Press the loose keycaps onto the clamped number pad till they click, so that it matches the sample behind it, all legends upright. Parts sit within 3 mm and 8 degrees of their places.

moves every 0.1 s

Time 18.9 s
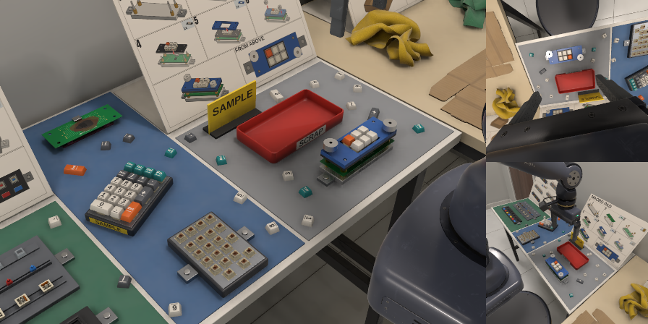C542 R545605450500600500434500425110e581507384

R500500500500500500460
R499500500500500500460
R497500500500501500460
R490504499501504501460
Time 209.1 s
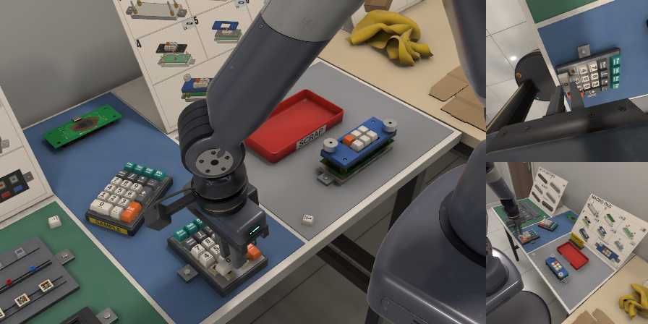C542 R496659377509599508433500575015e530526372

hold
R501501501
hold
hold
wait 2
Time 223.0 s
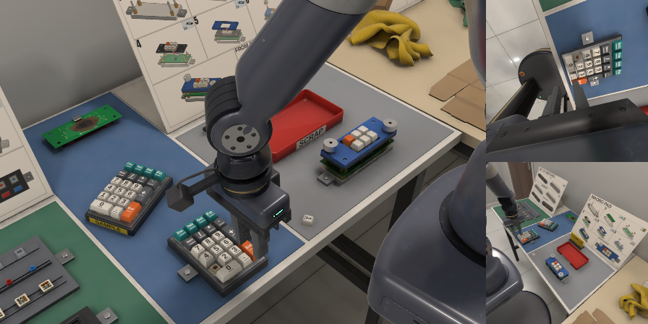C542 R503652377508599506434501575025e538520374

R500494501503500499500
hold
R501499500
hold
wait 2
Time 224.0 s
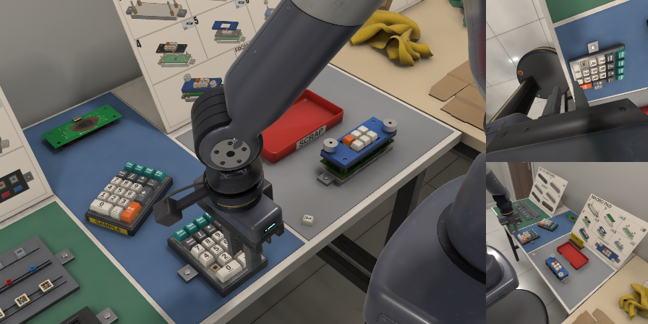C542 R499651368508599508434500575025e536519366

B483544501
B485540500
B490529500
B495513501
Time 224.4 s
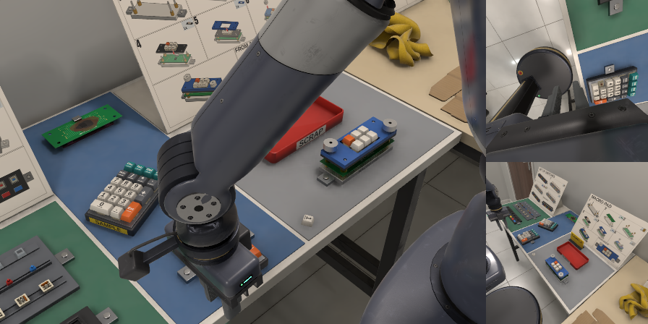C542 R493651352509599508434499575025e530519349

hold
hold
hold
hold
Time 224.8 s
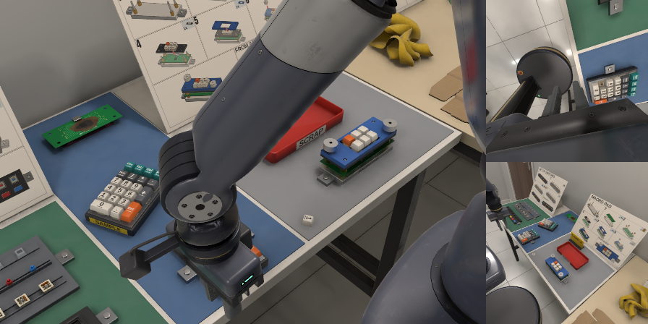C542 R493651353508599508433500575025e530519349

hold
hold
R503499503500502500503
R506499507500504500500
R513500518500510500500
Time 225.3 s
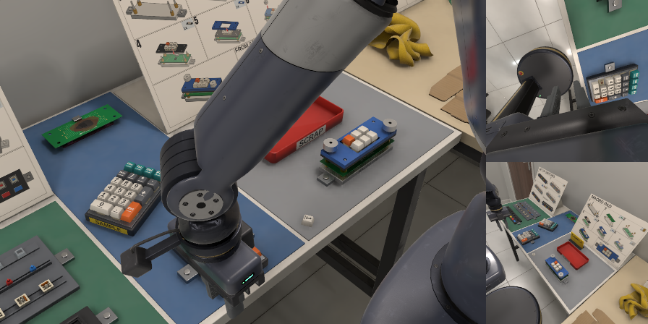C542 R494651354509599508436500577028e530519349

R521500530500518500500
R528499540500524500500
R532499547500528500500
R535500550500530500500
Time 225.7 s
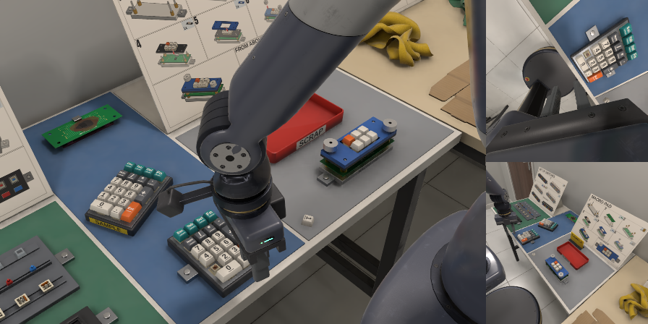C542 R505651370511599504465500594028e535517359

R535500551501531500500
R535500551501532500500
R533503548500530499500
R530512543500526499500
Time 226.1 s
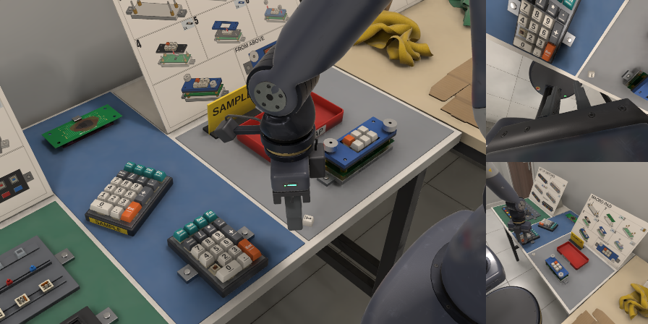C542 R520652392511599498511501599028e542517373

R524520535501521499500
R516523525501515499500
R510522516501509500500
R505515507501504500500
